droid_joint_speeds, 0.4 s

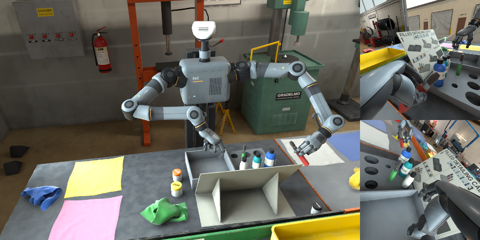R joints 42 60 -59 134 43 -62 38, 465 -36 972, 1 0 -100, 70 71 1, 74, tips 16 2 123, 28 92 125, 6 93 125, -13 40 67. L joints 67 87 -113 71 6 66 98, 512 396 960, -26 -53 -81, -79 60 -13, 16, tips 16 -32 124, 25 -65 124, 6 -65 125, -14 -42 56. Torso joints 695. Base. Camera 1511 -302 1782, -86 8 -50, 12 99 -4

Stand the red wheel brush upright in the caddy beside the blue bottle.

[0.00, 0.00, 0.00, -0.01, 0.00, 0.00, 0.00, 0.22, 0.000, 0.000, 0.000, 0.000, 0.000, 0.000, 0.000, 0.000, 0.000, 0.000, 0.000, 0.000, -0.09, 0.21, 0.00, 0.26, 0.18, -0.07, 0.18, 0.98, 0.000, 0.000, 0.000, 0.000, 0.000, 0.000, 0.000, 0.000, 0.000, 0.000, 0.000, 0.000, 0.000, 0.000, 0.000, 0.000]
